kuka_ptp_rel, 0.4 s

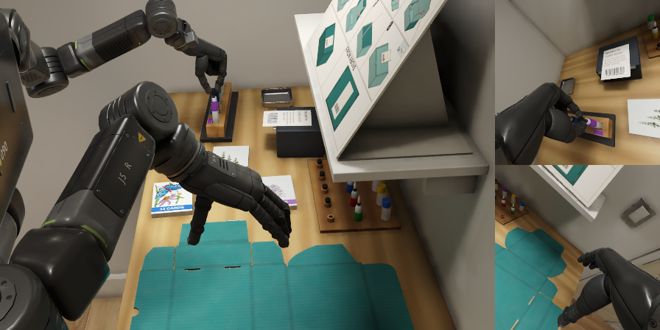R joints 90 60 -78 133 61 -87 72, 407 -199 262, 0 0 -100, 100 0 0, 96, tips 15 -12 123, 21 106 124, 4 106 125, -13 107 122, -28 104 102. L joints -4 54 22 110 40 -81 29, 400 520 138, 0 0 -100, -90 -45 0, 1, tips 15 -34 124, 16 -57 126, 6 -44 65, -10 -42 58, -22 -41 52. Torso joints 313. Base. Camera 384 -882 807, 5 84 -54, 99 -9 -5

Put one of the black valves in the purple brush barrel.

L: PTP_REL {A1 -0.34, A2 -0.70, A3 -0.57, A4 -0.48, A5 -0.81, A6 1.09, A7 -0.13}
L: GRIP(0.5)
